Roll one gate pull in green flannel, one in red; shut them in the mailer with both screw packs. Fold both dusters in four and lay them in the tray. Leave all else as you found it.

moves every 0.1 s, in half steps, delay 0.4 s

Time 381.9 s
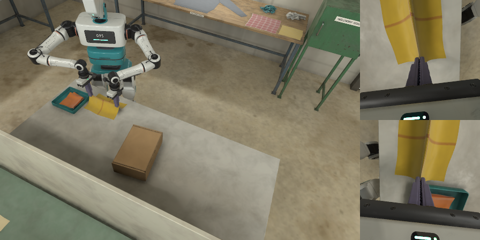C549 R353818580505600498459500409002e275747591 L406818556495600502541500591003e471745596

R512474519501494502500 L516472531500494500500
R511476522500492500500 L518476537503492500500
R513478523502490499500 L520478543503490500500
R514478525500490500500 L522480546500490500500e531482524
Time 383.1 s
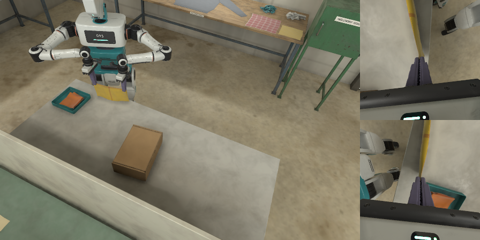C549 R361802593505600499476500403002e283739586 L417802579495600501524500597003e489737608

R489522456506498498500 L490522457506498498500
R490522457508500497500 L491522459506500498500
R491522462509500498500 L492520463506500498500
R492522463509500498500 L492520463506500498500
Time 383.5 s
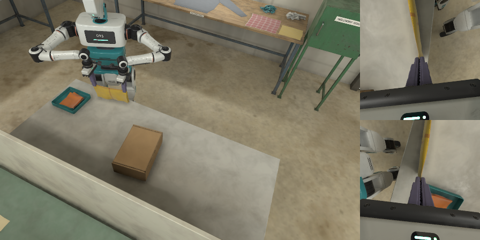C549 R361804587506600503480504402002e282740586 L417804575495600506520496598003e487738606

R492522463507500500500 L492522463508500497500
R492522463506500498500 L493524465509500498500
R493524465508500497500 L493524465509500498500
R493524468509500498500 L493524465509500498500
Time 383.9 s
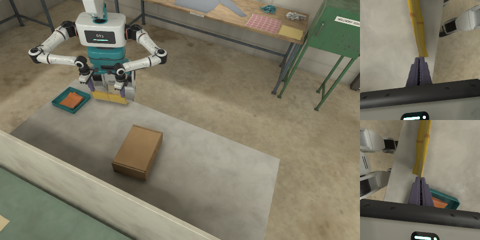C549 R359809578507599510480511403002e280743587 L415809567497599511520490597003e480740600

R493524468509500498500 L493526468508500497500
R493526468510500497500 L493528468508500497500
R494528469510500497500 L493528468509500498500
R494530469509500498500 L494528469509500498500
